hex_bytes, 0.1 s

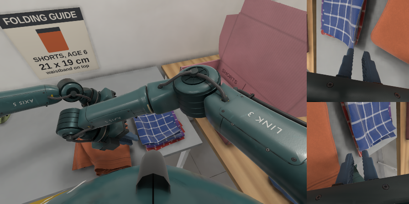R -74 465 244, 59 78 20, 74 -62 24, 18. L -128 468 366, 58 79 21, -74 62 -25, 18. Base. Head 0 48. Camera 1317, 0 74 67, 100 0 0

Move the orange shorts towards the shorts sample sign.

800800800800800800D698028007F9800800800D67800800800800800
